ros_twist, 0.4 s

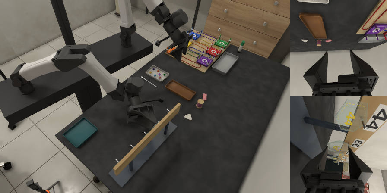R 604 33 863, 91 -39 -10, 13 7 99, 65. L 403 419 911, 67 25 -70, -34 94 0, 69. Camera 891 -282 1547, -48 43 -76, 65 76 2

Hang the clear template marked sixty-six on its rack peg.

right_twist: {linear: {x: 0.000, y: 0.000, z: -0.004}, angular: {x: 0.00, y: 0.01, z: -0.01}}
right_gripper: {position: 0.075}
left_twist: {linear: {x: 0.000, y: 0.000, z: 0.000}, angular: {x: 0.00, y: 0.00, z: 0.00}}
left_gripper: {position: 0.069}
